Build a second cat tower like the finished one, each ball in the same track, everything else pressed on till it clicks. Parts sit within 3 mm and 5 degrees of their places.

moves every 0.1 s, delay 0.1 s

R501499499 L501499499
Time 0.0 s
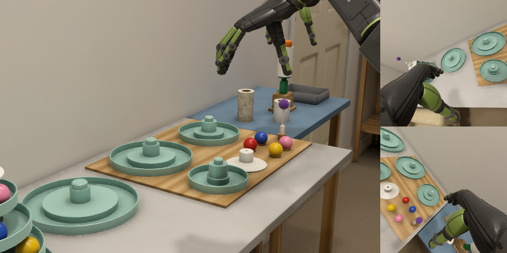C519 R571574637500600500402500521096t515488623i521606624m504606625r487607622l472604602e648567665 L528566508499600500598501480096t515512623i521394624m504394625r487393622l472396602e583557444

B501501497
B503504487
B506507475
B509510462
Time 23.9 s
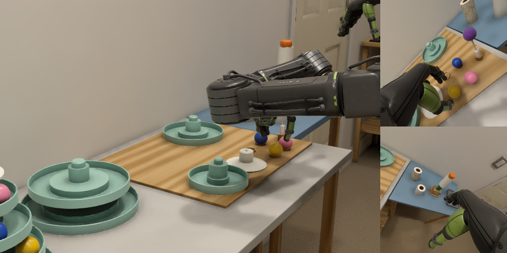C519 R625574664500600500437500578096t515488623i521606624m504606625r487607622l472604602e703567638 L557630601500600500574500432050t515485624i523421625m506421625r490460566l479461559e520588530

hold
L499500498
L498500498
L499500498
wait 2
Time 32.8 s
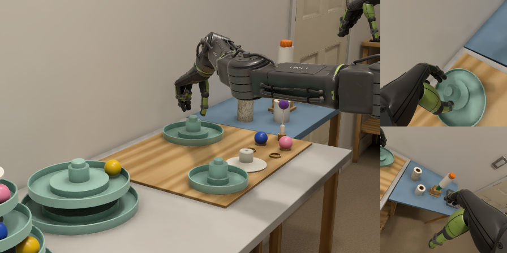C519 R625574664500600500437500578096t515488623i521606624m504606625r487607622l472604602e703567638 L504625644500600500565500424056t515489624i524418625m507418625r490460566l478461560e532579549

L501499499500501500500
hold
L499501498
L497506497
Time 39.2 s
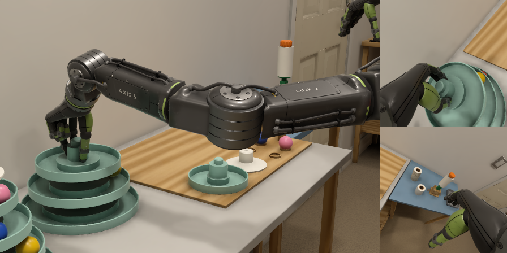C519 R626574664500600500437500578096t515488623i521606624m504606625r487607622l472604602e703567638 L440616528500600501561501421036t514479624i524427625m506428625r489458556l478458551e516578468

L501498499t500503500i500497500m500497500
L501496499t500504500i500495500m500495500
L502494500t500511500i500490500m500489500r500500503l500501502
L503487501t501509500i500492500m501492500r500501504l501502505e500494499
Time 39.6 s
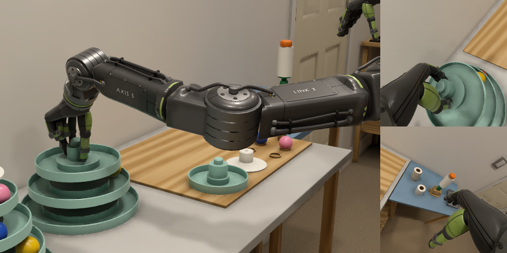C519 R625574664500600500437500578096t515488623i521606624m504606625r487607622l472604602e703567638 L440615528500600500560500420044t514483624i524423625m506424625r489458556l478458551e516578468

L504479504t501505500i500496500r500502507l500501504
L510474514r500500504
L517475526500501500500t501496500i500504500m500503500r500501506l501501504
L524483536t501490500i499504500r500501503
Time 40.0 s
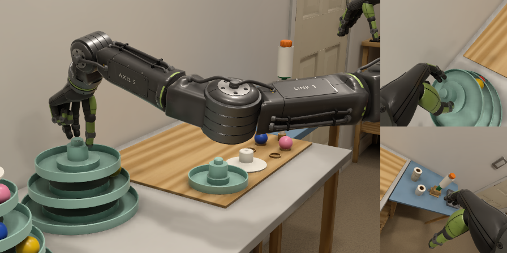C519 R625574664500600500437500578096t515488623i521606624m504606625r487607622l472604602e703567638 L443607533500600500560500420057t515490624i524417625m506417625r490459562l478460556e515575469

L528492542499502500500t500497500i500503500r500501503l501501503
L530498543t501489499i499505499m500505499r500500499l501500500
L531501542500501500500t500502500i500501500m500501500r500500501l500500501
L533504541500502500500i500499500e497500511
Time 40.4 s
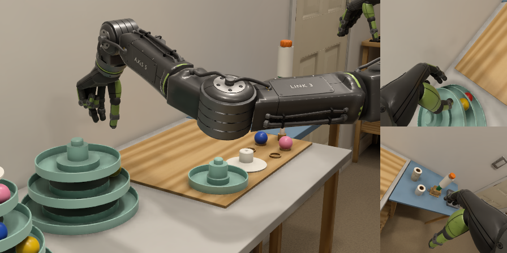C519 R625574664500600500437500578096t515488623i521606624m504606625r487607622l472604602e703567638 L455604551500600500558500419043t516481624i523423625m506422625r490460565l479461559e514575473

L534506540500502500500
L534506540501502500500
L535507539500502500500
L536507537500502500500
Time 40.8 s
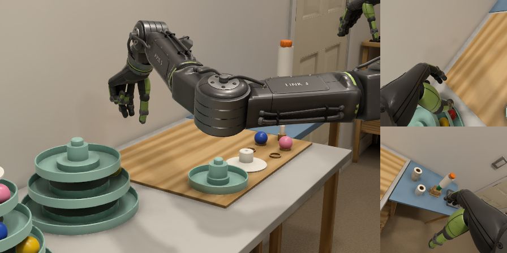C519 R625574664500600500437500578096t515488623i521606624m504606625r487607622l472604602e703567638 L470607569500600500556500417049t515485624i523421625m506421625r490460566l478461560e512576479

L537508536500502500500
L538509535500502500500e497501523
L538509535500502500500
L539508533500502500500
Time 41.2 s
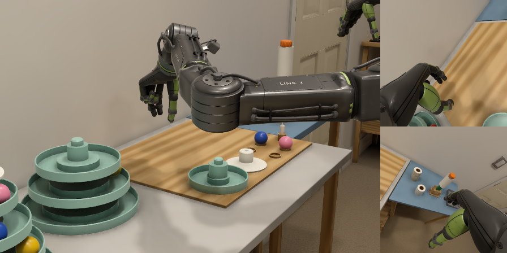C519 R625574664500600500437500578096t515488623i521606624m504606625r487607622l472604602e703568638 L486611585500600500553500415049t515485624i523421625m506421625r490460566l478461560e511577488

L540508532500502500500
L541510531501502500500
L541510530501502500500
L542510528500502500500
